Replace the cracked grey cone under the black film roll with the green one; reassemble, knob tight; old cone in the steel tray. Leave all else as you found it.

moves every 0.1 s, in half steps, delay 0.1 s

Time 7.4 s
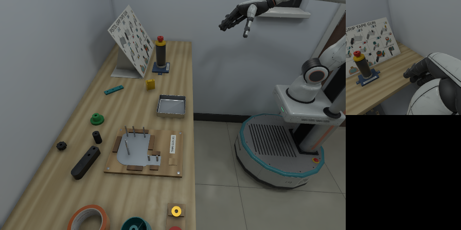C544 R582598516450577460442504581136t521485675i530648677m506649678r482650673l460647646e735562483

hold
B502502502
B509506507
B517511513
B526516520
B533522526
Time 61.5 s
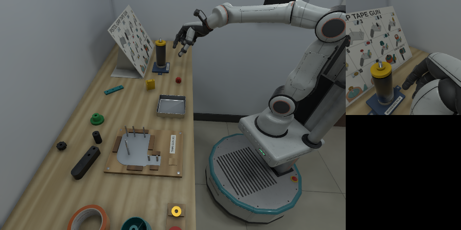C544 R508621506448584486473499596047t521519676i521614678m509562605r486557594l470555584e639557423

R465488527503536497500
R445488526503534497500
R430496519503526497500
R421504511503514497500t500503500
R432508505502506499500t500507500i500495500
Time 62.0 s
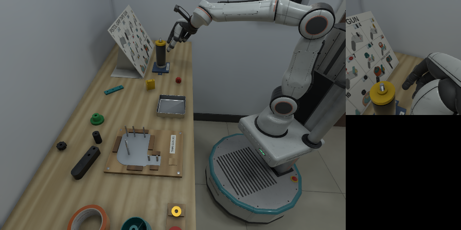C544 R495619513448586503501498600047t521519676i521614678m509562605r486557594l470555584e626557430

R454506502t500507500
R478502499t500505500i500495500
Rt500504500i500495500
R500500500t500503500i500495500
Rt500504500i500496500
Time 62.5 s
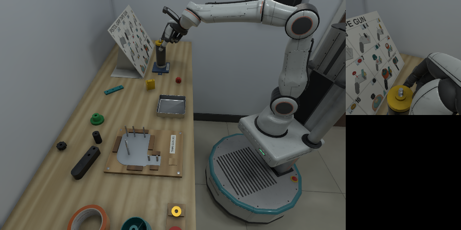C544 R486620514449586504503497600035t521528677i521607678m509562605r486557594l470555584e616559434

Rt500504500i500501500
Ri500496500r500500499
Rt501510498i501488498m500500496r500500496l500501497
Rt501516497i502481497l501500496
Rt501518496i502482496m500500495r500500496l501501496
Rt501519496i502481496m500500495r500500496l501501496
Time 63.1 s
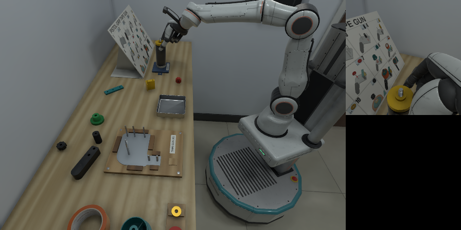C544 R486620514448586504502497600031t521530676i521603678m509562602r486557591l470556581e616559434

Rr500500496
R502490499m500500496r500501496l500501497
R501480497m500500496r500501496l500501497
R501456497
R502432499m500500496r499501496l500501497
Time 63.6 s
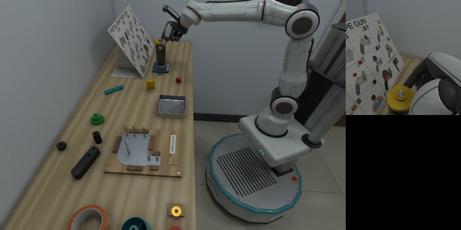C544 R486618514449586504502497600031t521530676i521603678m509562594r486558584l470558576e617559434

R504410501m500500496l500501497
R504398499
R502392499m500502498r500502498
R502394499
R504406505
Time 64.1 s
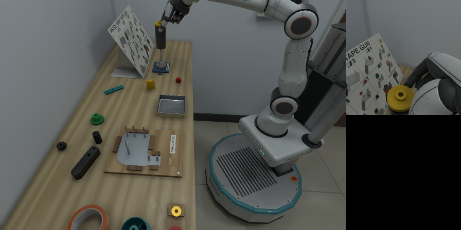C544 R486592514449586504503497600032t521530676i521603678m509564590r486559580l469559573e616559435

R507414513500502500500
R510442535500506500500
R517468560501510502500
R523488581501512502500
R527496592501514502500
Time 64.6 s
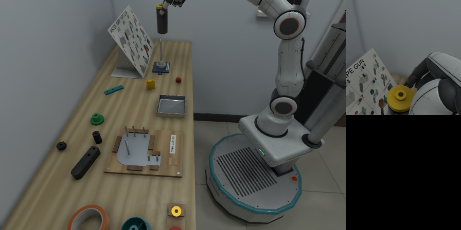C544 R489577524449586506508497600032t521530676i521603678m509564589r486560580l469559573e609562439

R524514585501514502500
R519536565502512499500
R512562540502508499500
R507584519
R504596505
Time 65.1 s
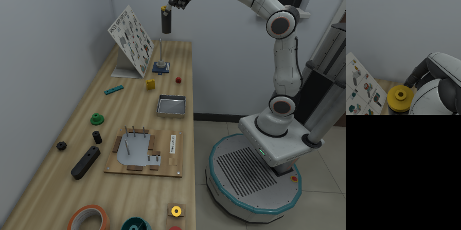C544 R493587543450586511517498598032t521531676i521603678m509564589r486560580l469559573e606564445

R501600497
R501602496
R501604496
R501594496
R501584497
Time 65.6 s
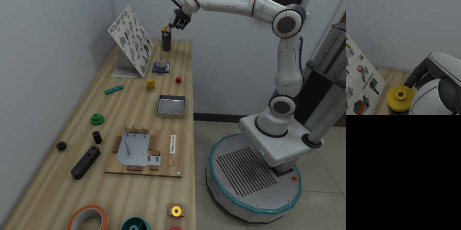C544 R493616543450586511518497598032t521531676i521603678m509564589r486560580l469559573e610562443

R501562497
R503540497
R503518497
hold
hold
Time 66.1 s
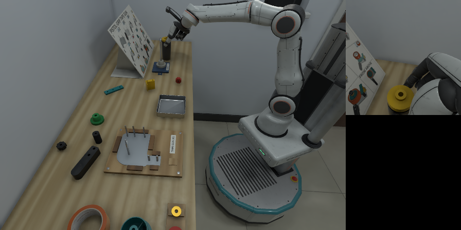C544 R494628543450586512518497598032t522531676i521603678m509564589r486560580l469559573e609562443

hold
R500500500t500513498i502487498
R500498500t500504500i500496500
R502496499t500499500i500501500
Rt500499500i500501500
Rt500499500i500502500
Rt500498500i500502500
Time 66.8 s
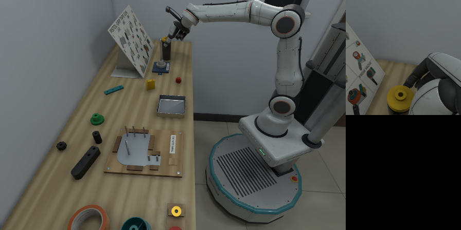C544 R494628543450586512518497598036t522528677i521606678m509564589r486560580l469559573e609562443

Rt500493500i500506500m500499503r500499502l500499502
R504498499t500490500i500508500m500499508
R511498496t500493500i500506500m500499508r500498508l501497507
R525496493m500500509r500499506l501498505
R547494490m500499507r500499504
R563494486m500499506r500500503l500500502
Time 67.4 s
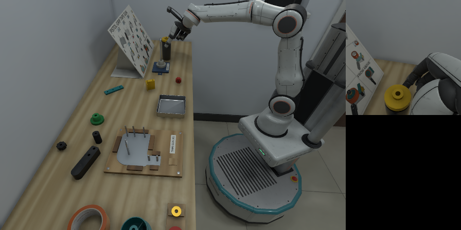C544 R496628542450586512518497598048t522519677i521614678m509563599r486558587l470556579e611561442

R561498474499498498500l500500502
R543504461501496496500t500504500i500497500m500500502r500499506l501499505
R511514443500492494500t500510500i500491500
R485522427499488490500t500502500i500499500
R469528418498486488500t500506499i501494499m500500499r500501499l500501500
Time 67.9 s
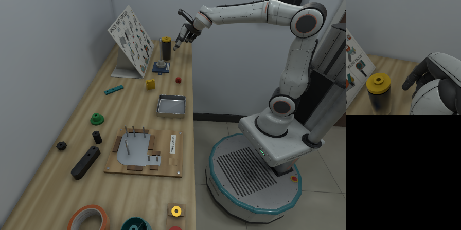C544 R508629533451587510514496599042t521523677i521610678m509562605r486557593l470555584e623558434

R462530418499484490500t500501500i500497500m499500500r499500500l500501500
R449530433497488492500t500504500i500496500
R435530455498492494500t500504500i500497500m500500501r500500501
R431532478499494496500t500505500i500496500m501500500r500501500
R436530493t501510499i501490499m500500496r500500496l501500497
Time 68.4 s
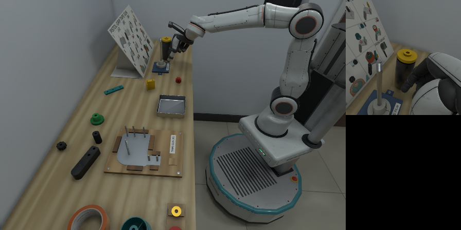C544 R496637514458591505503496600034t521528677i521605678m509562605r486557594l470556584e618559434

R458524500t500503500i500497500m500500501r500499500l500500501
R479520501t500503500i500497500m500500502r500500501
R494510502t499502501i499498501l500500502
hold
Rt500504500i500496500
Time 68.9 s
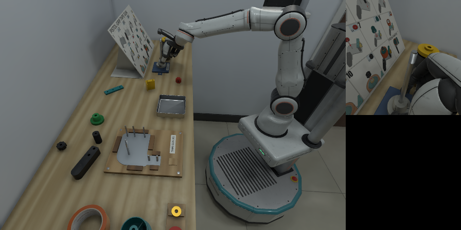C544 R485644514459591504502497600023t521535677i522599678m509562605r486557594l469556585e608562438

Rt500506500i500494500
Ri500494500
Rt500505500i500495500
Rt500503499i500496499
Rt501510497i501490497m500500497r500500497l501500497
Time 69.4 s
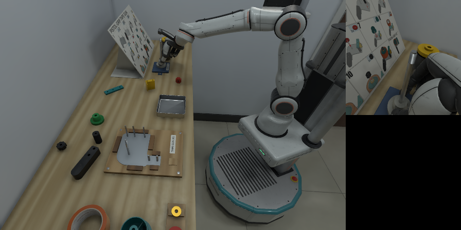C544 R485644514458591504502497600015t521541677i522593679m509562606r486557594l470556585e608562438

R501496497t501516495i502483495m500499495r500500496
R501486497t502519495i503482495r500500496l501501496
R502472499i503482495m500500495r500500496l501501496
R502448499t501519495m500500495r500500496
R502426499m500500495r500501496l500501497
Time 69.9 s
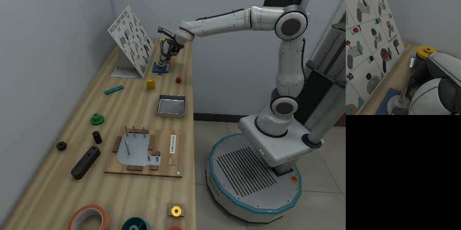C544 R485641514458591504502497600012t522542676i522591678m509561600r486557589l470557580e609561437

R502404499m500500496r500501496l500501497
R502398499m500500496r500501496l500501497
R502394499m500500496r500501496l500501497
R502398499m500501496r500501497l500501497
R504396499
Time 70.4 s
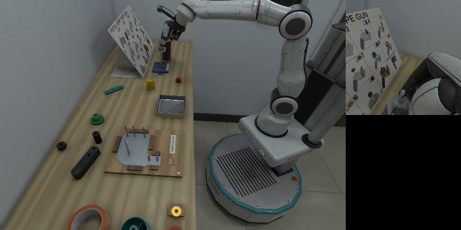C544 R485617514458591504502497600012t521543677i522591678m510561593r486558583l469558575e612560436

R502404495m500502498r499502498l500501498
R504428482500498500500
R507456466500494500500
R511484443500490500500
R517508422500488500500
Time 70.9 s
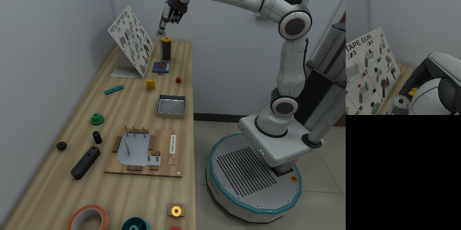C544 R486595510458591503500497600013t521543677i522591678m510564589r486560580l469560572e612560436

R518520407500486500500
R518522402500484500500
R518524402498484501500
R518526400498484501500
R518524402497484499500
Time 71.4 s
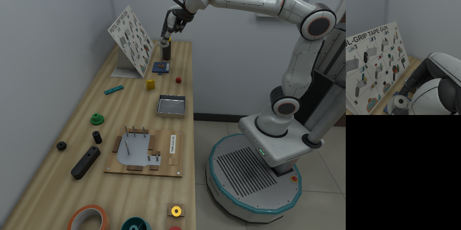C544 R490600485458591498487496599013t521543677i522591678m510564589r486560580l469560572e626557428

R518524402497484499500
R517524405497484499500
R516524403499484498500
R517526405499484498500
R518532402497484499500
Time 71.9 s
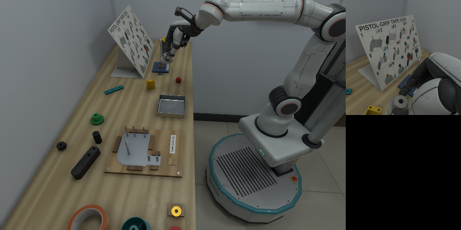C544 R495607458459591493473495596013t521543677i522591678m510564589r486560580l469560572e639557426

R516542409497482499500
R515550416497482499500
R513564423497482499500
R510570433497482499500
R508574446497484499500
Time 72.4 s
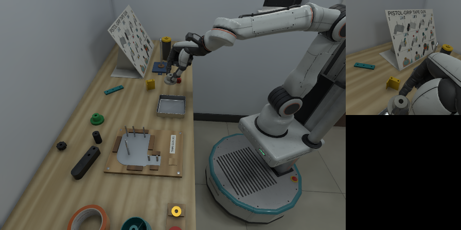C544 R499619433460591487459495591013t521543677i522591678m510564589r486560580l469560572e645558428

R506568462498486501500
R505550477498490501500
R502532489497494499500
R501514496
hold
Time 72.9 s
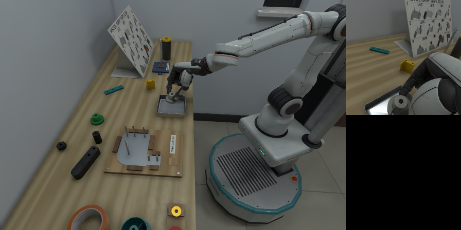C544 R501635423462591482449496586013t521543677i522591678m510564589r486560580l469560572e645558429

hold
hold
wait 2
R499500503
hold
R501498502
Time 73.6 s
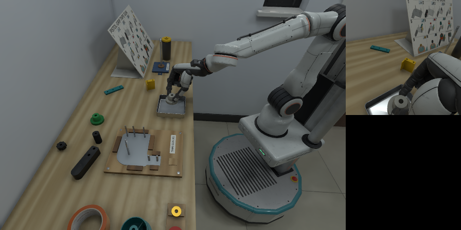C544 R501636423463591481449497586013t521543677i522591678m510564589r486560580l469560572e645558429

hold
hold
R500510500
R500524500
R501542502t502518495r500501499
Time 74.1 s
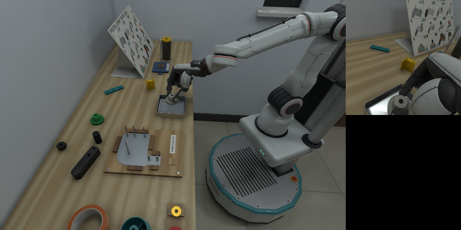C544 R501637423463591481449497586013t521543677i522591678m510564589r486560580l469560572e645558428

R501550502
R503544501
R502528499
hold
R500504500
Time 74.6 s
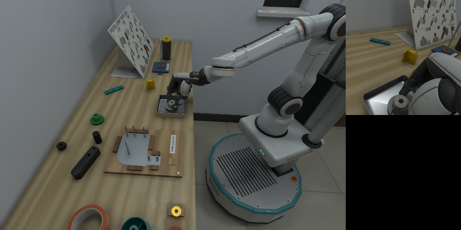C544 R501647423463591481449497586013t522543677i522591678m510564589r486561579l469560572e642557428

R501504502500500500500
hold
Rt501514496i502487496
R502502499t500505499i500495499
R502500499t500499500i500501500
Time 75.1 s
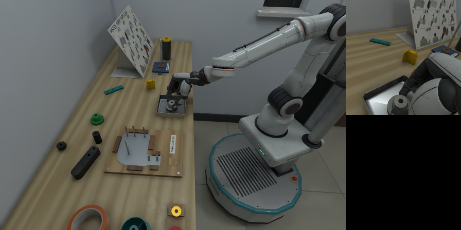C544 R501647423462591481449497586014t523542677i522591678m510564589r486561579l469560572e642557428

Rt500499500i500501500
Rt500498500i500502500
Rt500498500i500502500
Rt499494500i500505500m500499502r500499502l500499502
Rt499491500i500509500m500499508r500496504l500500504
Ri499507500m499499508r500498509l500498505
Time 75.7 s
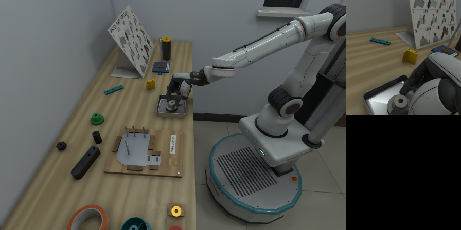C544 R501647423463591481449497586020t522538677i522595678m510563590r486560580l469560572e642557428

Rm499500509r500499506l501497508
R501494502m499500508r500500504l501498505
R503484503m500500503r500500503
R506468504m500500503r500500503l501500502
R508442506m500500503r500500503
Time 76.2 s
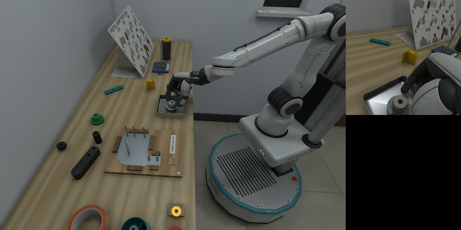C544 R501646423463591481449497586030t521531677i521603678m509562602r486557589l469557581e643557428

R506420504m500500503r500500503l500500502
R489406500498498501500r500500503l500499502
R468406492499498503500
R442416487499498503500l501499501
R425434480499496503500
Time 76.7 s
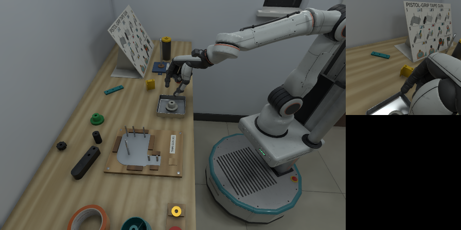C544 R499625423461590480448497585030t521531677i521603678m509562605r486557593l469556584e646558429

R409454477497496503500
R401472474
R395486474498498505500
R397496473498496507500
R398500475
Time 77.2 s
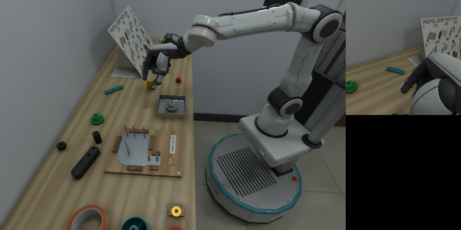C544 R474614417461589478446498584030t521531677i521603678m509562605r486557594l470555585e623558424

R397502473498498505500
R399512472496496508500
R402526475
R410544479496498508500
R421560479496498508500
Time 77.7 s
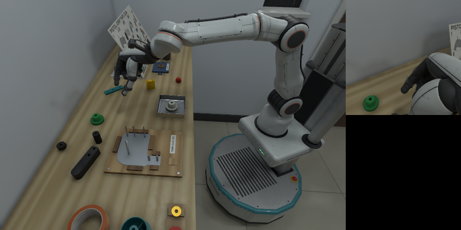C544 R446617409460588475444497582030t521531677i521603678m509562605r486557594l470555585e597566419

R437568484496498508500
R455564488
R475548494
R488528496499498504500
R497512499
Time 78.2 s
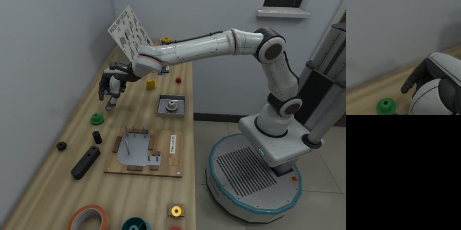C544 R430633405458586473442497582030t521531677i521603678m509562605r486557594l470555585e583574417

hold
hold
hold
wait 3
R504498499
hold
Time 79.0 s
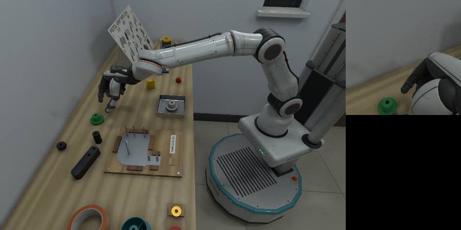C544 R429635405457586472442497581030t521531677i521603678m509562605r486557594l470555585e583574417

hold
hold
R494506502
R487514500
R473528497
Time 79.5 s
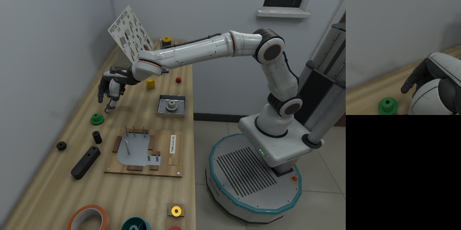C544 R429636405457586472442497581030t521531677i521603678m509562605r486557594l470555585e582574417

R464538496
R462548494
R468544492t500503500i500497500
R478530493t500505500i500494500
R487518494t500505500
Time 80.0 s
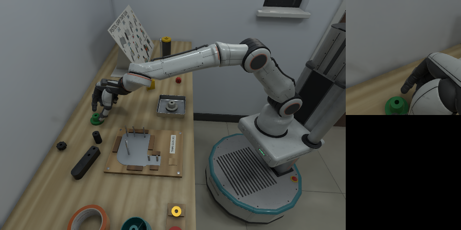C544 R420647403457586472441497581028t522532677i521602678m509562605r486557594l470555585e573583415

R497508497t500505500i500494500
Rt500504500i500494500
Rt500504500i500494500
R500496500t499504500i500494500
Rt499505500i500494500
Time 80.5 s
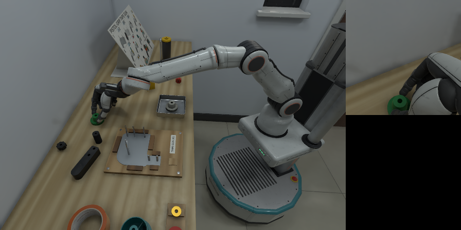C544 R419649403457586472442497581017t522539677i522593678m509562605r486557594l470555585e571584414

Rt500503499i500496499
Rt501509498i501489497m500500497r500500497l500500498
Rt502516495i503483494m500500495r500500496l501500496
R503496501t502519494i503482494r500500496l501501496
R503486501t502520494i503482494m500500495r500500496l501501496
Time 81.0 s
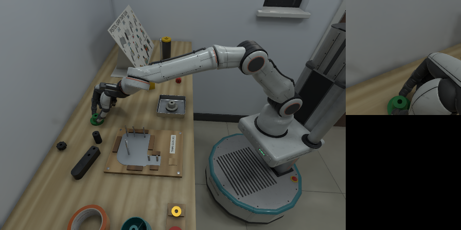C544 R418649403457586472442497581014t522540677i522589678m509562601r486557590l470556582e571585414

R503470501i502482495m500500496r500500496l501501496
R506444506500502500500m500500496r500501496
R510422511500504500500m500500496r500501496l500501497
R516406520500508500500m500500496r500501496l500501497
R519402529499512498500m500500496r499501496l500501497
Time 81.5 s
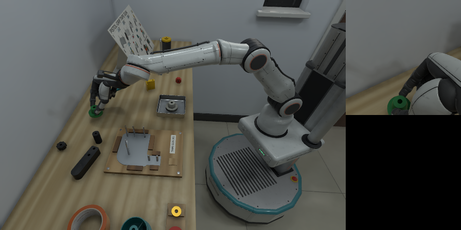C544 R420636404456586473444497583014t522541676i522589678m509562595r486558584l470557576e573583415

R524400536499512498500m500500496r499501497l500501497
R527402541500512500500
R535412551500514500500m500501497r500502498l500501498
R539422562502516499500
R545436573502516499500
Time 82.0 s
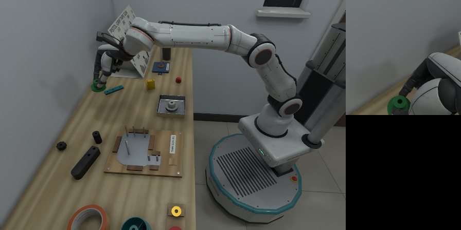C544 R427610416453585479455497589014t522541676i522589678m509563589r486560580l469559572e577579417

R552452581500514500500
R554468587500514500500
R558480590501514497500
R558488590501514497500
R556490592502514499500
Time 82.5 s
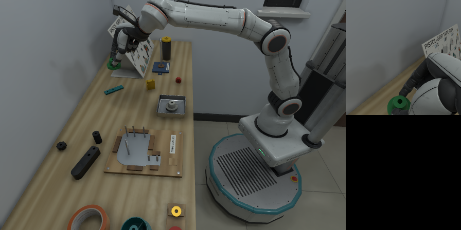C544 R441600439450586485467497594014t522541676i522589678m509563589r486560580l469559572e588570423

R558492592502514499500
R558492590499512498500
R557490588499512498500
R558490590502514499500
R558490590502514499500
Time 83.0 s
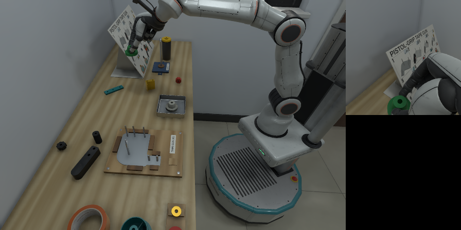C544 R456598464449585491478498598014t522541676i522589678m509563589r486560580l469559572e601563429

R558490590501514497500
R558490590501514497500
R558492590502514499500
R558490590502514499500
R555490589500514500500
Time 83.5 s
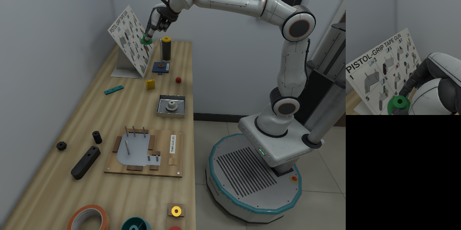C544 R471596489448586497490497599014t522541676i522589678m509563589r486560580l469559572e611560432

R555490589500514500500
R553494583501512497500
R543504567502510499500
R532514548502508499500
R518522526502506499500
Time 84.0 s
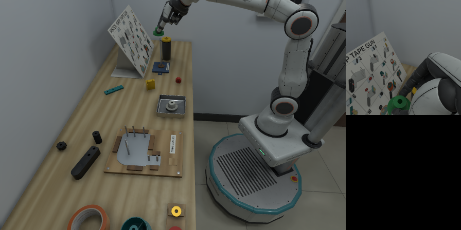C544 R485596512448585502501498600014t522541676i522589678m509563589r486560580l469559572e616559434

R507524508
R503516501
hold
hold
hold
hold
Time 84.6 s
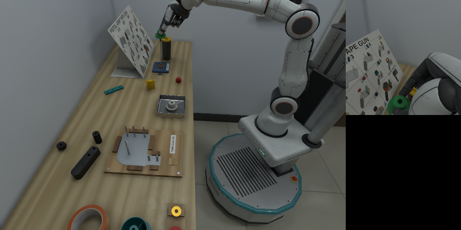C544 R486600514449586504502497600014t522541676i522589678m509563589r486560580l469559572e617559434

hold
R500502500
R500508500503500501500
R499510498
R501508497503500501500
R502508499
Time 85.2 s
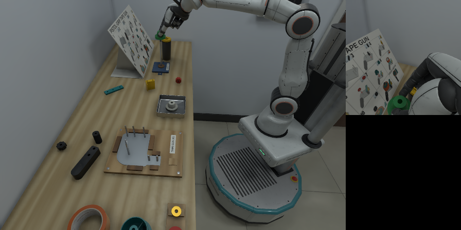C544 R486602514448585505502496600014t522541676i522589678m509563589r486560580l469559572e617559434

R502510499
R502510499
R502510499
R502510499
R502510499
